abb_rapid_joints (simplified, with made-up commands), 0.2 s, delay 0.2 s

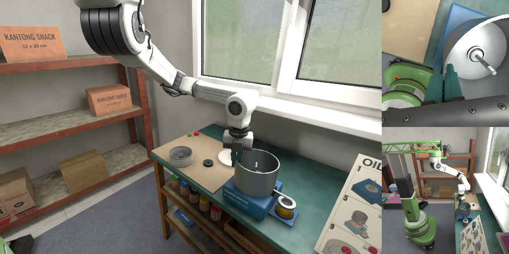R joints -31 61 106 115 -56 -88 65, 602 -197 150, 2 -2 -100, 44 -90 2, 7. Torso joints 525. Base. Camera 91 -445 562, 66 61 -43, 67 -74 -2
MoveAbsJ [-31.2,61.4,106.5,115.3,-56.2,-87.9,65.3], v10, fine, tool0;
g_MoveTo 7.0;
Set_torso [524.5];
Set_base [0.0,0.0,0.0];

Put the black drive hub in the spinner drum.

MoveAbsJ [-31.6,61.4,106.7,115.8,-55.7,-87.5,65.3], v10, fine, tool0;
g_MoveTo 17.8;
